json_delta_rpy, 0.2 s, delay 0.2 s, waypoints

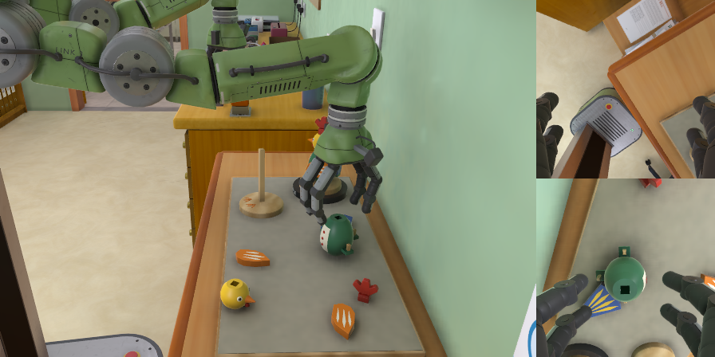R 584 -195 100, 0 0 -100, -96 -27 1, 72, tips 18 -44 147, 18 44 147, -18 44 147, -18 -44 147. L 442 294 194, 0 0 -100, 74 -67 0, 126, tips 18 74 147, 18 -74 147, -18 -74 147, -18 74 147. Base. Camera 341 -873 492, 16 89 -43, 99 -17 1

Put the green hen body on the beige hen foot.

{"right": {"position": {"x": 0.6, "y": 0.2, "z": -32.0}, "rotation": {"roll": 0.2, "pitch": -0.2, "yaw": -0.4}, "grip": 0.50, "thumb": {"thumb_x": 0.0, "thumb_y": 6.1, "thumb_z": 0.0}, "index": {"index_x": 0.0, "index_y": -5.1, "index_z": 0.0}, "middle": {"middle_x": 0.0, "middle_y": -5.1, "middle_z": 0.0}, "ring": {"ring_x": 0.0, "ring_y": 5.1, "ring_z": 0.0}}, "left": {"position": {"x": -0.4, "y": -0.8, "z": 0.4}, "rotation": {"roll": -0.2, "pitch": -0.2, "yaw": 0.0}}, "base": {"forward": -0.2, "left": 0.8, "turn_left": 0.0}}
